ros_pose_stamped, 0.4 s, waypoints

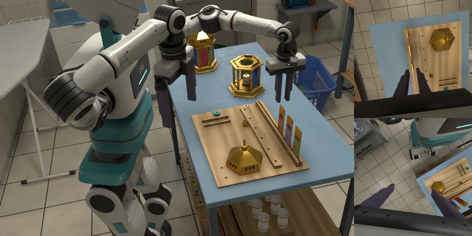R 320 -220 402, 0 0 -100, 32 95 0, 128. L 619 162 197, -1 0 -100, -93 -37 1, 24. Base. Camera 534 -1049 982, -21 79 -58, 98 19 -10
right_pose: {position: {x: 0.3202, y: -0.2202, z: 0.4022}, orientation: {x: -0.164, y: -0.986, z: 0.000, w: 0.002}}
right_gripper: {position: 0.1280}
left_pose: {position: {x: 0.6188, y: 0.1623, z: 0.1965}, orientation: {x: 0.826, y: -0.563, z: -0.005, w: 0.001}}
left_gripper: {position: 0.0237}
base: {forward: 0.0000, left: 0.0000, turn_left: 0.000}

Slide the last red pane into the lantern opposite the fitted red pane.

right_pose: {position: {x: 0.3201, y: -0.2198, z: 0.4023}, orientation: {x: -0.164, y: -0.986, z: 0.000, w: 0.002}}
left_pose: {position: {x: 0.6200, y: 0.1604, z: 0.1553}, orientation: {x: 0.824, y: -0.567, z: -0.001, w: 0.001}}
base: {forward: 0.0001, left: 0.0000, turn_left: 0.000}
